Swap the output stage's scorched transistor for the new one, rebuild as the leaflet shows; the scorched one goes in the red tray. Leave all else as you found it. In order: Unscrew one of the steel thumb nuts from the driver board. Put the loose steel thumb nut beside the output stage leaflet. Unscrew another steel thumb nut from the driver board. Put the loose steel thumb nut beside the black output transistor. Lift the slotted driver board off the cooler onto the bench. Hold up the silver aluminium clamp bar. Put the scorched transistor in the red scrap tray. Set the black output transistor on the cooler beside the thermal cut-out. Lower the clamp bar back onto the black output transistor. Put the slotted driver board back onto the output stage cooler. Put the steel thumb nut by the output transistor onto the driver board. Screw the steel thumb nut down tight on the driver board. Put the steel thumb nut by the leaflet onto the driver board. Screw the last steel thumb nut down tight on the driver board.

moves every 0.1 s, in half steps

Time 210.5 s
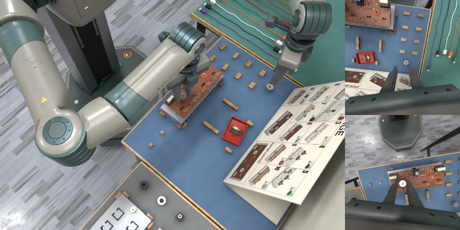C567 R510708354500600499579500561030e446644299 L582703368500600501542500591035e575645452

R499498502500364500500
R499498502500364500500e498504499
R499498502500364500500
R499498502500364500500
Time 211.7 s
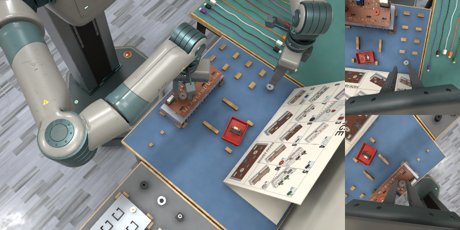C567 R510707355500600500400500494030e446647299 L582703368500600501542500591035e575645452

R499498502500362500500
R499498502500362500500
R499498502500364500500e501498498
R499498502500364500500
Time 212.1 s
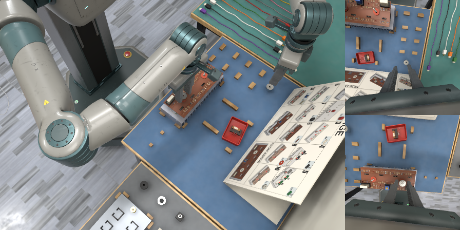C567 R510707354499600500439499421030e447647299 L582703368500600501542500591035e575645452

R497498500500364500500
R497500500500364500500
R497500500500364500500
R499502502500362500500
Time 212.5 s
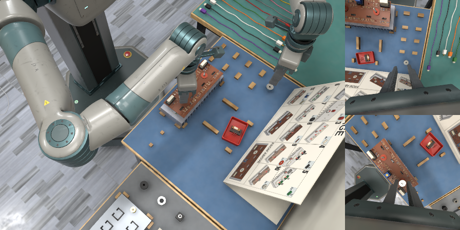C567 R510708354499600499519499402030e447648299 L582703368500600501542500591035e575645452

R499500502500390500500
R499500502500434500470
hold
hold
